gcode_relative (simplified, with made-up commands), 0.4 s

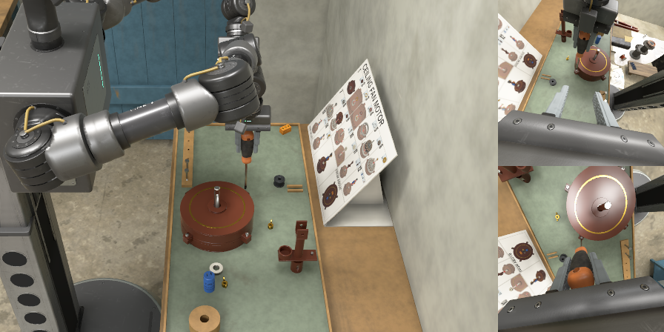R 481 58 222, 1 0 -100, -100 3 -1, 33. L 463 244 289, 1 -71 -71, -100 -1 0, 46. Base. Camera 405 -1148 1294, 5 73 -69, 100 -4 4

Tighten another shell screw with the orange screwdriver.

T1 G91 G1 X0.4 Y-12.4 Z32.7 A0.1 B0.4 C22.1 S0.4
